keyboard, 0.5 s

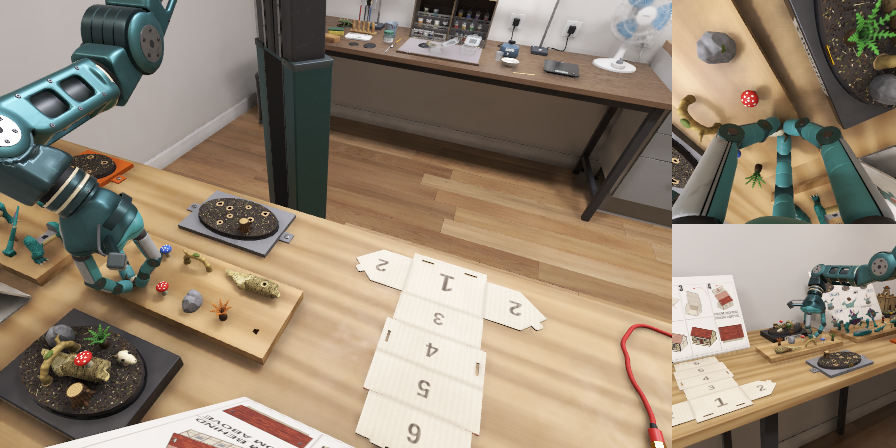R -292 441 355, 0 100 0, -99 0 -14, 8, tips 0 -14 153, 7 4 152, -12 7 153. Base. Camera 477, 3 66 75, 100 -5 0

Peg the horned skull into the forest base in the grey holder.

> a1 r41 x8
